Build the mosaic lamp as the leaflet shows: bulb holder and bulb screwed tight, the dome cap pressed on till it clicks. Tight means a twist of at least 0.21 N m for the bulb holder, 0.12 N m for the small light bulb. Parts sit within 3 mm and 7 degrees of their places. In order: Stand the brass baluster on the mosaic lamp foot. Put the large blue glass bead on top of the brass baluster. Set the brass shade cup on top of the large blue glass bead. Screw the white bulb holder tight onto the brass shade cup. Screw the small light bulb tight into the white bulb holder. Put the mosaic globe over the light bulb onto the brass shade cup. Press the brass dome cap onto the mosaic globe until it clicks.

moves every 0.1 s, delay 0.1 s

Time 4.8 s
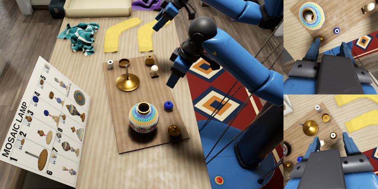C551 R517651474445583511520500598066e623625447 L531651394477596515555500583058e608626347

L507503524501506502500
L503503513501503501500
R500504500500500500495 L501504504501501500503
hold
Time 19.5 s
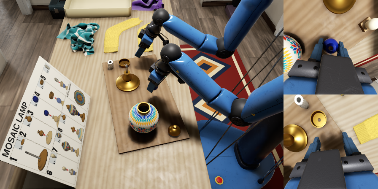C551 R497694479458590511524500597064e595670455 L511691418477596517560500580042e587665362

L464483530
L464483530
L464482529
L466484527
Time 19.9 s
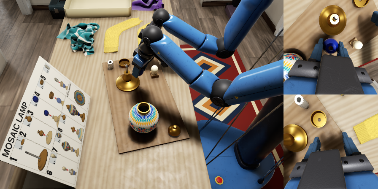C551 R497694479458590511524500597064e595670455 L492680433477596517560500580042e567650378

L471487524
L479497517
L488506510
L496508504
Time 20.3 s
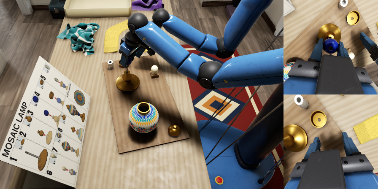C551 R497694479458590510524500597064e595670455 L483677441477596517560500580042e559640384

hold
hold
hold
L500509500
